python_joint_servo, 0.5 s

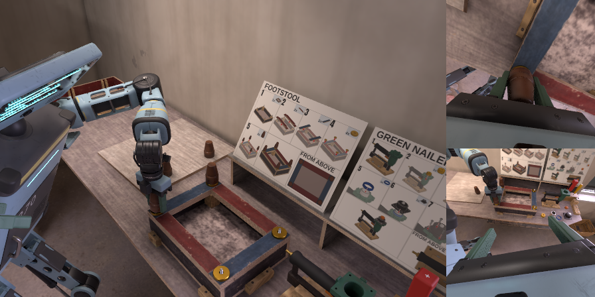R joints 59 78 39 134 -55 90 -3, 293 -303 464, 59 59 -56, 80 -53 28, 110. L joints 128 33 -105 116 -86 77 140, 430 113 127, 0 0 -100, 85 -53 0, 47. Torso joints 401. Base. Camera 725 -757 923, -7 84 -54, 100 8 -1
right.servo_j([1.022, 1.361, 0.689, 2.341, -0.957, 1.574, -0.046])
right.gripper.move(0.110)
left.servo_j([2.230, 0.568, -1.838, 2.027, -1.505, 1.352, 2.445])
left.gripper.move(0.047)
torso.move(0.401)
base.move(0.000, 0.000, 0.000)

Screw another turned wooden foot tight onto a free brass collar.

right.servo_j([1.017, 1.352, 0.689, 2.346, -0.962, 1.578, -0.044])
left.servo_j([2.192, 0.574, -1.805, 2.024, -1.526, 1.377, 1.372])
left.gripper.move(0.037)
torso.move(0.403)
